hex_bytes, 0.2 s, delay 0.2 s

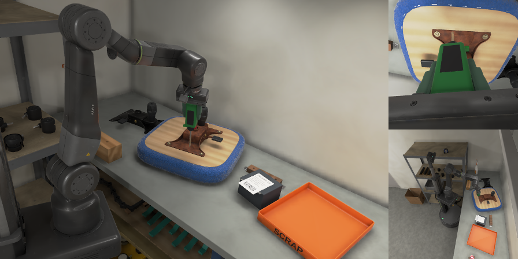R 40 516 1078, 7 96 28, -97 0 25, 42. Base. Camera 1711, 4 47 88, 100 -9 0

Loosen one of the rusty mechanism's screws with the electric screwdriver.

75975789F81E88B8ACB5D800800800
